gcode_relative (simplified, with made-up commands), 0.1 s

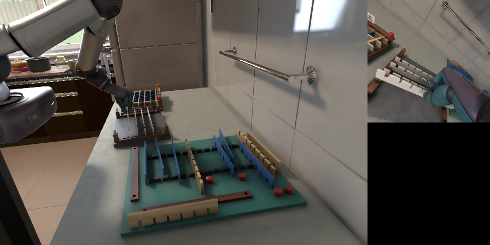R 348 321 99, 7 1 -100, 100 -5 7, 0, tips 15 39 125, 17 53 126, 6 45 64, -9 41 58, -20 41 55. Base. Camera 490 -651 437, 10 91 -40, 99 -13 -6

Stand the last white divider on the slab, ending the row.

G91 G1 X0.2 Y0.2 Z-0.9 A-0.4 B-0.2 C0.0 S0.0
